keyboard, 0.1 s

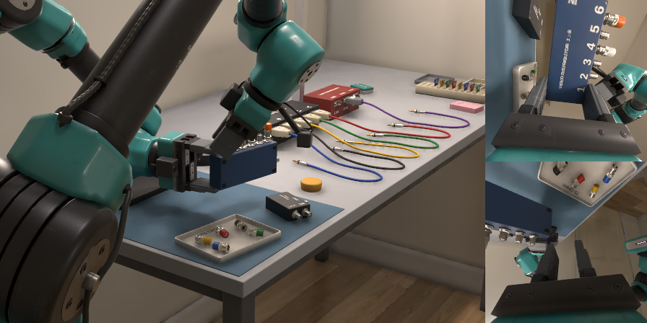R -26 399 1256, -57 81 15, -9 13 -99, 30. L -44 467 1321, 90 0 -44, 0 -100 0, 60. Camera 563, 0 33 95, 100 -1 0

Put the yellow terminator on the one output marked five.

R> a5 f19 s12 e2 j4 L> x10
